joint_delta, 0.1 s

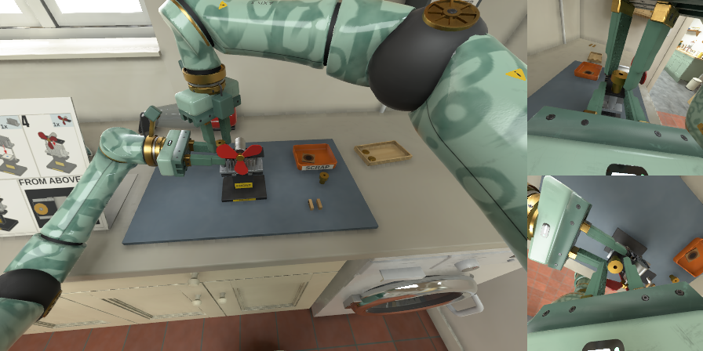R joints 117 -6 -100 59 -104 110 -19, 518 62 1089, 0 -1 -100, 72 -69 1, 31. L joints 46 28 -27 91 -91 82 -84, 519 65 1054, 1 -99 -14, -100 -1 1, 32. Torso joints 314. Base. Head -5 46. Camera 156 -6 1351, 69 -6 -72, -8 -100 0

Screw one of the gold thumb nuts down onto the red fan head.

R509497483494525489193500 L500500500500500500500468 B500500500
